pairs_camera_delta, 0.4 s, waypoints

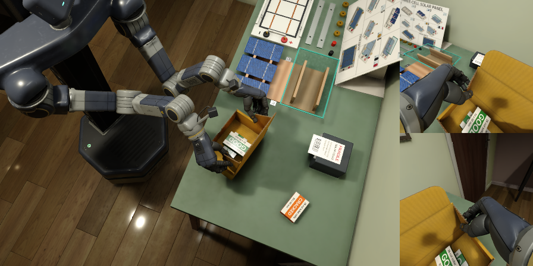R 90 90 1059, 70 30 65, -5 93 -37, 7, tips 16 35 125, 23 58 128, 4 55 124, -12 54 122, -28 51 109. L 200 -52 1116, 25 88 41, -93 33 -14, 9, tips 16 -35 124, 21 -64 127, 4 -55 125, -12 -52 122, -28 -53 109. Base. Camera 1967, -1 -38 -93

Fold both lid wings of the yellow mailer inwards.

R: position x=+7 y=-10 z=+5 rotation rx=+0.5 ry=-0.1 rz=+0.0 grip=-6 thumb thumb_x=-1 thumb_y=-1 thumb_z=+0 index index_x=-1 index_y=-9 index_z=-2 middle middle_x=+0 middle_y=+0 middle_z=+1 ring ring_x=+0 ring_y=-2 ring_z=-1 little little_x=+1 little_y=+1 little_z=+0 | L: position x=-7 y=+10 z=-2 rotation rx=+0.5 ry=-0.4 rz=-0.1 grip=-9 thumb thumb_x=+0 thumb_y=-8 thumb_z=-2 index index_x=+0 index_y=+9 index_z=-3 middle middle_x=+0 middle_y=+2 middle_z=-1 ring ring_x=+0 ring_y=+0 ring_z=+0 little little_x=+0 little_y=+0 little_z=+0 | base forward=+0 left=+0 turn_left=+0.0
